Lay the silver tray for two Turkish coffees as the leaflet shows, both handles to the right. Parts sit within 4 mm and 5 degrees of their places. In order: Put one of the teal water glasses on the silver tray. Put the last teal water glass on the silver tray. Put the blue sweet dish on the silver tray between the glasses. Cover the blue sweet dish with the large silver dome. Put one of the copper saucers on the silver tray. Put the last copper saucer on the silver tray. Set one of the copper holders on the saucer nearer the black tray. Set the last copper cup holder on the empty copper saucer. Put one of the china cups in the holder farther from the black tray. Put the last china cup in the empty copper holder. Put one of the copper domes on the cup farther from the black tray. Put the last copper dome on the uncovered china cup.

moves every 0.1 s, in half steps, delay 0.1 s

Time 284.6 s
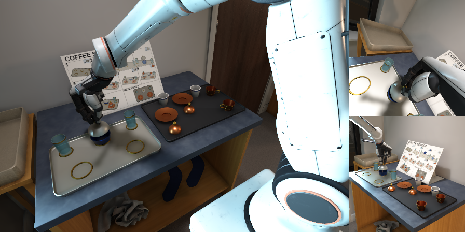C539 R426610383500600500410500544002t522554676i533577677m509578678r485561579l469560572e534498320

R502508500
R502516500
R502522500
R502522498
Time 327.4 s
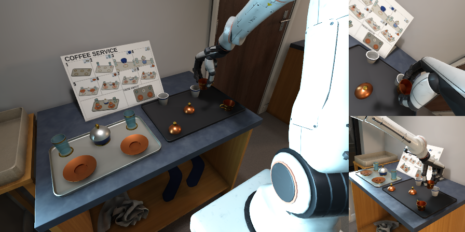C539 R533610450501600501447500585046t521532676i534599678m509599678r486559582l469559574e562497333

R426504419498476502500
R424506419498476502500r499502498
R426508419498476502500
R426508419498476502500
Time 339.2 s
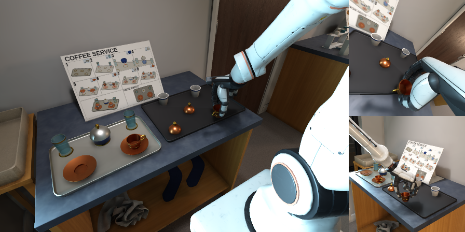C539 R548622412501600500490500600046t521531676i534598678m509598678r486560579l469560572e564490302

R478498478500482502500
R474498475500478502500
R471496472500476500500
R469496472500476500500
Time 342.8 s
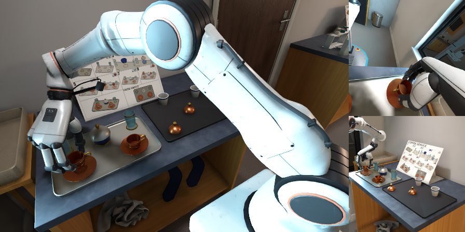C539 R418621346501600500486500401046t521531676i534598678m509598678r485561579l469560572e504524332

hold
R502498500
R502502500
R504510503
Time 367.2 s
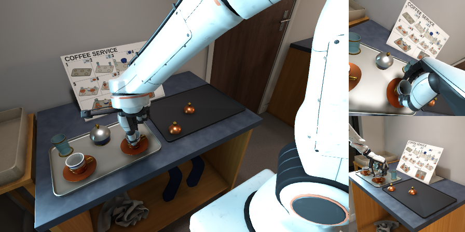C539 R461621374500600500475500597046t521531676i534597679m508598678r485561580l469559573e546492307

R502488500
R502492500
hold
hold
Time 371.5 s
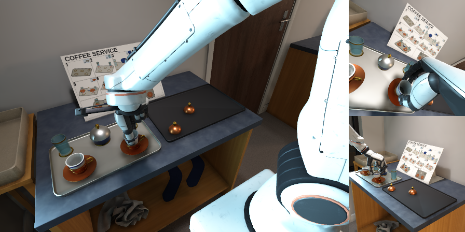C539 R460618372500600500475500597046t520531676i534597679m508598678r485561580l469559573e548492305

Rt500504500i500497500m500498500
Rt500499500i500501500m500501500
Rt500499500m500501500
Rt500499500i500502500m500502500
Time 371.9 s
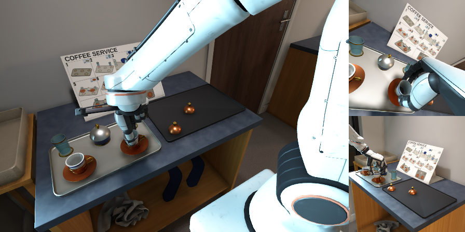C539 R460618372500600500475500597049t520529677i534598679m508599678r485561580l469559573e548492305

Rt500498500i500502500m500502500
Rt501495500i500507500m500506500r500499502l500499502
Rt501492500i499511499m500509500r500500505l500500504
Rt501496500i499508499m500507500r500498505l500499505
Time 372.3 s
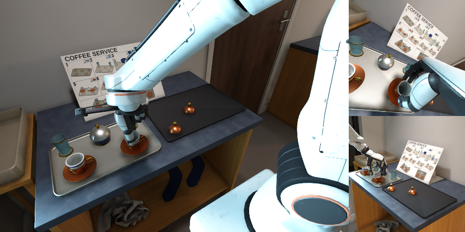C539 R460618372500600500475500597058t521525677i534604679m508604678r485560581l468559574e548492305

Rt501500500r501496506l502497507
R502496500t500502500r501497506l502497506
R504484503r500498505
R512470510i500499500l501500503
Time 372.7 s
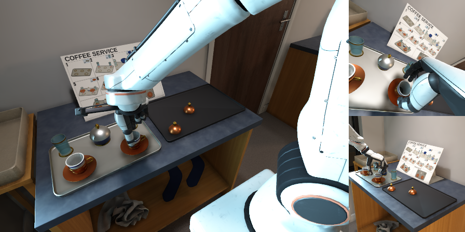C539 R460618372500600500475500597065t521523677i533610678m508610678r486557589l470555582e548492305

R537470533500496500500r500500503
R560478558500490500500t500503500i500497500m500497500r500501503l500500502
R576488573500486500500t500509500i500492500m500491500l500500501
R577492577500484500500t500512500i500488500m500488500
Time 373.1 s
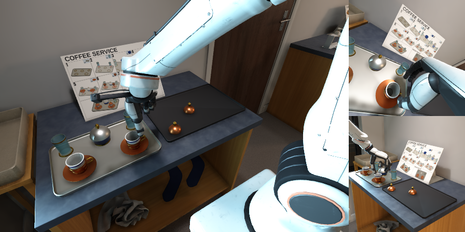C539 R471613383500600500469500595058t521527677i533606678m508606678r486557593l470555585e556490303

R575496575502484500500t500511500i500488500m501488500
R573496569502484500500t500510500i500489500m501494500
R564498559502486498500t500503500i500495500m500494500
R554496551502488498500t500503500i500497500m500496500
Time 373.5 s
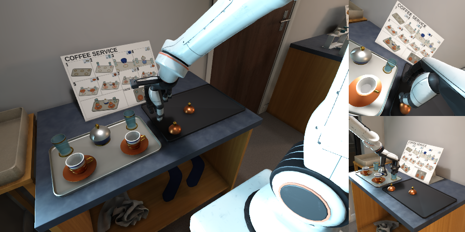C539 R486612398500600499457500590032t521539677i533592678m509594678r486557593l470556585e559490304

R546498545502490498500i500498500m500498500
R546498545502490498500t500506499i500496499m500498499r500500499l501500498
R547498543500490498500t500502500i500499500r500500501l501500500
R547498543500492500500t500501500i500501500m500499500r500500501
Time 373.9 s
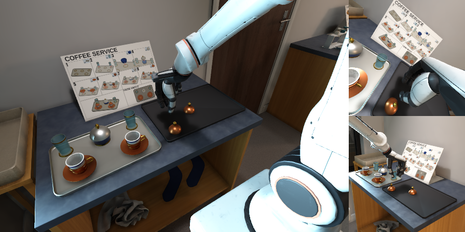C539 R496612408500600499450501587025t521543676i533589678m509591677r486557593l470556584e559490307

R545498541502492500500l500500501
R547500543502490500500
R550500550502488498500
R555502553500486498500
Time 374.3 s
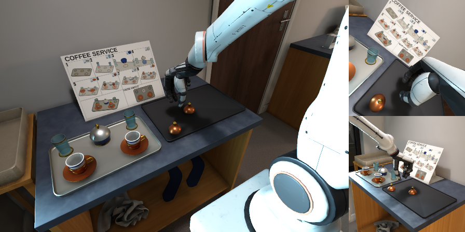C539 R505612418500600500444500583027t521542677i533590678m509590678r486557594l470555585e559491312

R555504553500488500500
R554506551502490500500
R545508541502492498500
R530512526
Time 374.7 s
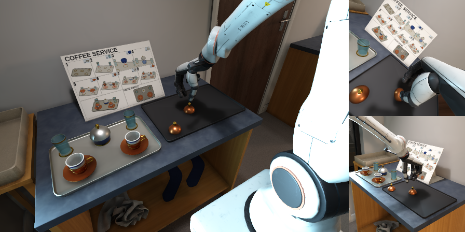C539 R516614429500600500437500578027t521542677i533590678m509590678r486557594l470555585e559493321

R516510513500498500500
R506504503
hold
hold
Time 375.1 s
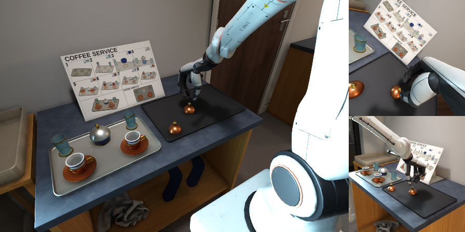C539 R518615431500600500437500577027t521542677i533590678m509590678r486557594l470555585e559494324

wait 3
R500498498
hold
hold
R500512498
R500526498
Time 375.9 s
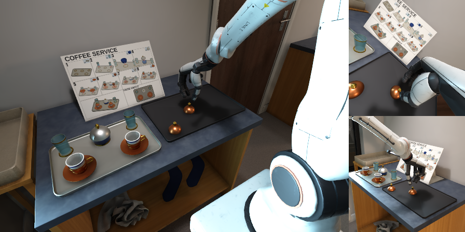C539 R518615430500600500437500577027t521542677i533590678m509590678r486557594l470555585e559494324

R500536498
R502534498
R503530496
R501522496t500503500i500498500m500497500
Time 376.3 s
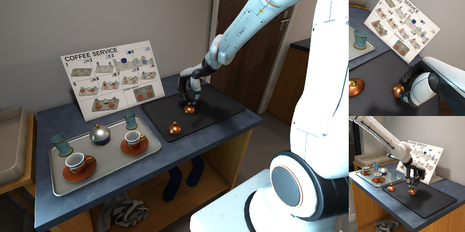C539 R518622430500600500437500577027t521542677i533590678m509590678r486557594l470555585e559495327

R500514498t500505500i500495500m500495500
R500508500t500505500m500495500
Rt500505500i500495500m500495500
Rt500504500i500495500m500495500
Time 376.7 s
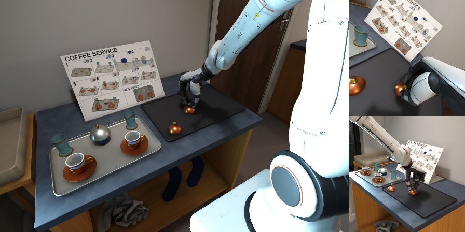C539 R518626430500600500437500577017t521547677i533586678m509585678r486557594l470555585e558496330

Rt500504500i500495500m500495500
Rt500504500i500495500m500495500
Rt500505500i500495500m500495500
Rt499500500i500495500m500499500
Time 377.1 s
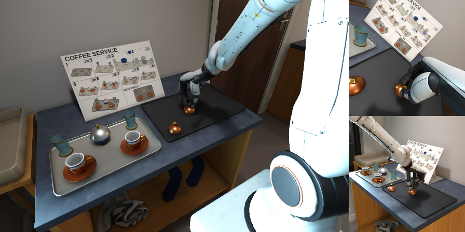C539 R518626430500600500437500577007t522551677i533580678m509580678r486557594l470555585e558496329

Rt500499500
Rt500507498i500498499m500496498r500500499l500500499
R500496498t501513496i499497498m499494497r500500496l501500496
R501482496t501513496l501501496
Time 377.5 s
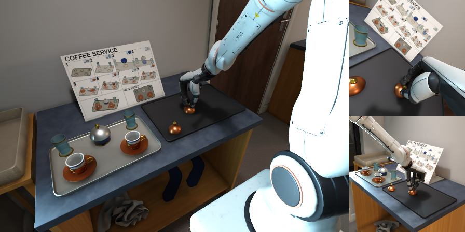C539 R518626430500600500437500577005t521551677i534577678m509579678r486557594l470555585e558496329

R493462493i499496498m499493497r500500496l501501496
R472444476500496500500r500500496l501501496
R449438456500492500500i499495498r500500496
R432448440500490500500t500511496r500501496l500501497
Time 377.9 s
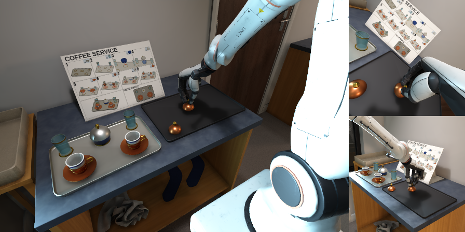C539 R515619428500600500436500577002t522554676i534577678m508578678r486557588l470557579e559494324

R421462432500490500500t500513496i498494498m500493497r500501496l500501497
R418476430500488500500t500514496i498493498m500492497r499501496l500501497
R414482427498488500500r499501496l500501497
R414486427498488502500l500501497
